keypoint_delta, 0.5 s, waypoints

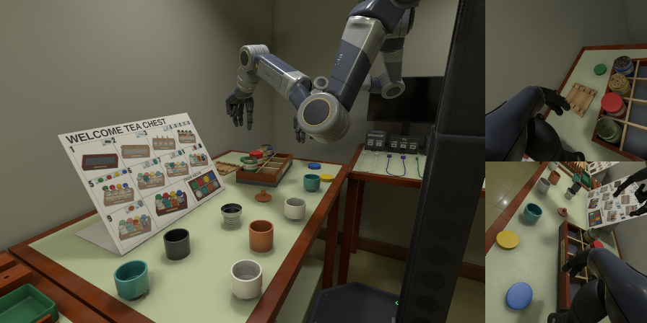R 266 240 1073, -1 100 0, -70 0 -72, 67, tips 15 6 124, 24 88 126, 6 88 125, -10 40 66, -21 39 60. L 0 145 893, 0 100 0, 44 0 -90, 67, tips 15 -6 125, 24 -87 125, 6 -88 126, -10 -41 66, -21 -39 59. Base. Camera 368, -1 30 95, 100 3 0

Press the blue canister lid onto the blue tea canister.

R532572476497499510507500490t500500500i500500500m500500500r500500500l501500500 L500500500501500496497500504t500500500i500500500m500500500r500500499l500500499 B500500500
